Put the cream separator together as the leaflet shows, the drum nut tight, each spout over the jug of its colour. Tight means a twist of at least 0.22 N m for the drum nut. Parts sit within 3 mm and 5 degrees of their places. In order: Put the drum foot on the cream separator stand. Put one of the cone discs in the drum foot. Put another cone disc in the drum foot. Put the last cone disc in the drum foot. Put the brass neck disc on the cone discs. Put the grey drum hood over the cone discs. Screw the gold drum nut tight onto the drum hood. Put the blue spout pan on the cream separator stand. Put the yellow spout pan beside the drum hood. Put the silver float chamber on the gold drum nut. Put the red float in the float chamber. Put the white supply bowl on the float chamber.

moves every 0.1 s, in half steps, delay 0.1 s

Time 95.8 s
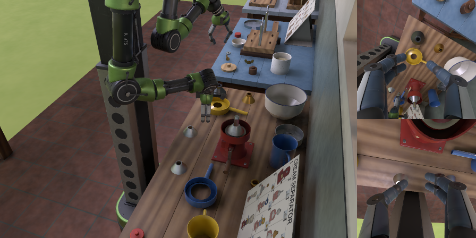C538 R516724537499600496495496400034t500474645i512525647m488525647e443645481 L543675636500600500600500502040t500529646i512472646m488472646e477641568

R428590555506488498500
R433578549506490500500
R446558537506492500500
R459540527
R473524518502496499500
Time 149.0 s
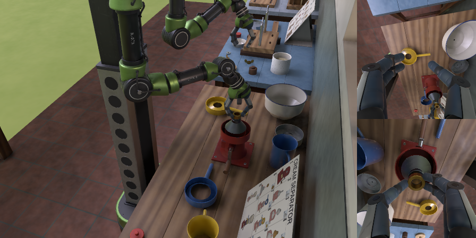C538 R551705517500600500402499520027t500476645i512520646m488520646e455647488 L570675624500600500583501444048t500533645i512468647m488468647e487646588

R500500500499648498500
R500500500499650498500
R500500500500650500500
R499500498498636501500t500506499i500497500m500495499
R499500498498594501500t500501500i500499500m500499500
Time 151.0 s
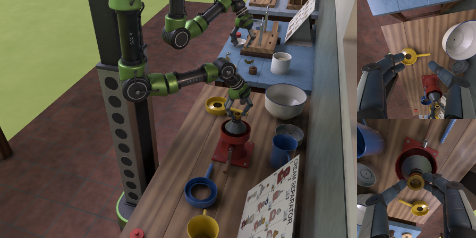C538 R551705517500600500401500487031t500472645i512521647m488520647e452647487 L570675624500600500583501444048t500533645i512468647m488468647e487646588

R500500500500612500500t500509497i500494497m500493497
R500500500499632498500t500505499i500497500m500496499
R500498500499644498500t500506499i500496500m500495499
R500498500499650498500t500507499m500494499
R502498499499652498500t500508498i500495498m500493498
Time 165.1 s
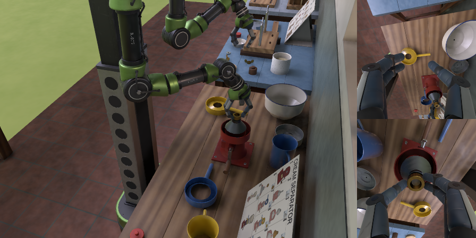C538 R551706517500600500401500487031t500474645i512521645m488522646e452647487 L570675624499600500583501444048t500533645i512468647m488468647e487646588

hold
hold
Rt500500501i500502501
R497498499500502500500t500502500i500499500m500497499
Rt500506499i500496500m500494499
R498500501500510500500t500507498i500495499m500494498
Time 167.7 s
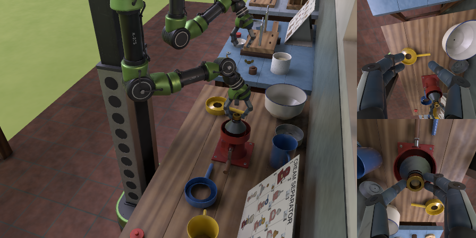C538 R551707518498600500400498502034t500471645i512522646m488522647e453647488 L570675624499600500583501444048t500533645i512468647m488468647e487646588

R502498499502462495500i500496500m500495500
Rt500502500i500499500m500498499
R499498498501512497500t500505499i500497499m500496498
R499498498500552500500t500509498i500494498m500494498
R498500501500592500500t500509497i500493497m500492497
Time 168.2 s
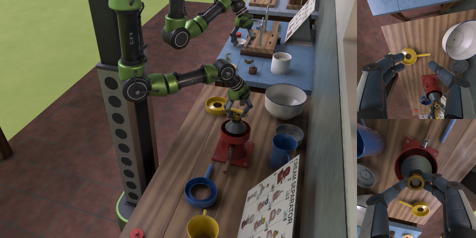C538 R551706517500600500400500494029t500474645i512519646m488520647e452647487 L570675624500600500583501444048t500533645i512468647m488468647e487646588

R500500500500622500500i500494498
R500498500499638498500t500506498i500496499m500494498
R500498500499648498500t500506499m500494499
R500498500499652498500
R502498499499652498500t500507499i500495499m500493498
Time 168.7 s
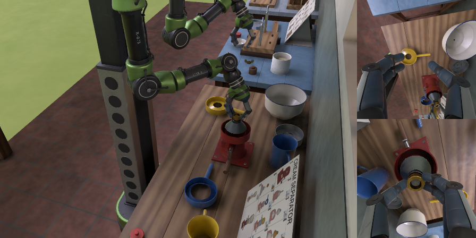C538 R551707518500600501434499575028t500474645i512519646m488519647e462647491 L570675624500600500583501444048t500533645i512468647m488468647e487646588

R501498497497644499500t500506499i500496499m500494498
R499498498498604501500t500502500i500499500m500498500
R499498498498550501500t500499500i500501500m500501500
R497498497498476501500t500497500i500502500m500502500
R497498499498416501500t500497500i500502500m500502500
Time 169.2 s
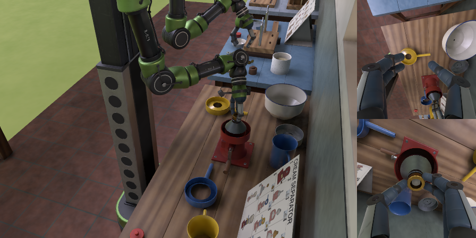C538 R552707518501600500487500599031t500473645i512521647m488521647e472646496 L570675624499600500583501444048t500533645i512468647m488468647e487646588

R497498497500376500500
R497498497500358500500t500501500
R497498497499350498500t500503499m500500499
R497498499498348496500t500502500i500503500m500503500
R499498498500356496500m500504500
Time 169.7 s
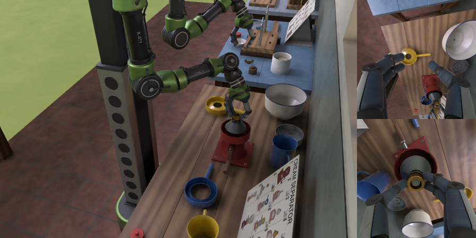C538 R551707517498600500413498550033t500473645i512522647m488522647e459647490 L570675624500600500583501444048t500533645i512468647m488468647e487646588

R500498500500364496500t500499501i500500499m500501500
R502496499502394495500i500495500m500495500
Rt500499500i500495500
Rm500495500
Rt500502500i500501500m500499500
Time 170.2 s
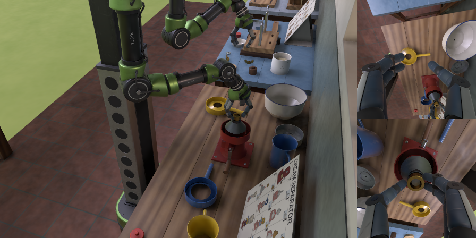C538 R551707517500600500401500487032t500471645i512520647m488520647e452647487 L570675624500600500583501444048t500533645i512468647m488468647e487646588

R498498501501524497500t500505499i500498499m500497499
R498500501500564500500t500509498i500495498m500495498
R498500501500602500500t500508498m500494498
R500500500500628500500t500506498i500496499m500495498
R500498500499642498500t500507498i500496499m500495498
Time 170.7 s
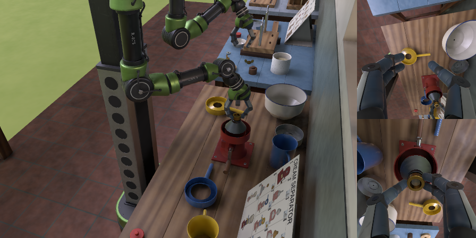C538 R551707518499600501404499529028t500474645i512519646m488519646e455647488 L570675624500600500583501444048t500533645i512468647m488468647e487646588

R500498500499650498500t500508498i500495499m500494498
R499498498499652498500t500509498i500494499m500493498
R499498498497652499500
R499498498497634499500t500505499i500496499m500496499
R499498498496590502500t500501500i500499500m500499500
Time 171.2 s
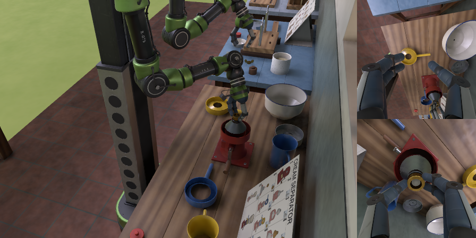C538 R551707518501600501474499597028t500475645i512519646m488520646e469646495 L570675624499600500583501444048t500533645i512468647m488468647e487646588

R499498498498528501500t500498500i500501500m500501500
R497498499498456501500t500497500i500502500m500502500
R497498497500402500500
R497498497500368500500
R497498497499354498500t500501500
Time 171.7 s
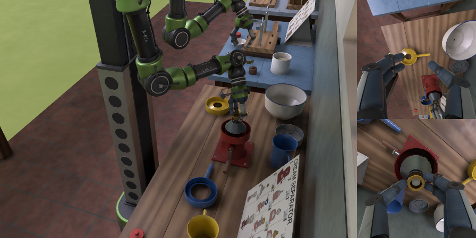C538 R551707518499600501452499588033t500472645i512522646m488522647e466647493 L570675624500600500583501444048t500533645i512468647m488468647e487646588

R497498499498350496500t500502500
R499498498498352496500i500504500m500504500
R499496498500358496500t500501500
R500496500500370496500t500499500i500497500m500496500
R502496499502406495500m500495500
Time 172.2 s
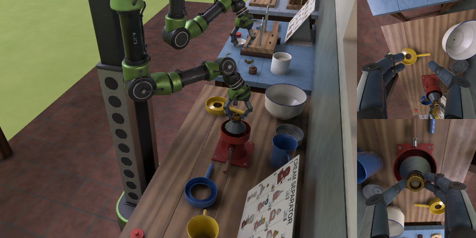C538 R551707517498600500400498508035t500472645i512524646m488524647e454647488 L570675624499600500583501444048t500533645i512468647m488468647e487646588

hold
Ri500495500m500496500
R500498500501498497500t500503499i500498499m500498499
R498498501501536497500t500507498i500496498m500495498
R498500501500576500500t500510498i500494498m500493498
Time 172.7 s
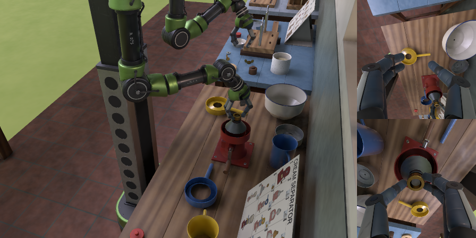C538 R551707517500600500401500490029t500473644i512519646m488520646e452647487 L570675624500600500583501444048t500533645i512468647m488468647e487646588

R500500500500612500500m500493498
R500498500500634500500m500493498
R500498500499644498500i500494498
R500498500498650496500
R500498500497652499500
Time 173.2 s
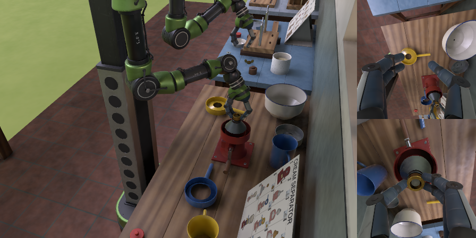C538 R551707518499600501428499569028t500474645i512519646m488519646e461647491 L570675624499600500583501444048t500533645i512468647m488468647e487646588

R501498497497652499500
R501498497498624501500
R499498498498578501500
hold
hold
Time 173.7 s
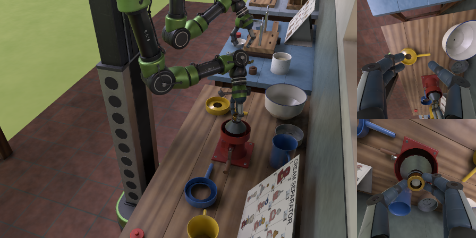C538 R552707518501600500494500600027t500475645i512519646m488519646e473646497 L570675624499600500583501444048t500533645i512468647m488468647e487646588

R497498497500504500500
hold
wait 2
R497498499500498500500t500503499i500497499m500496499
R497498499500488500500t500499500i500501500m500501500
R497498499500450500500t500498500i500502500m500502500
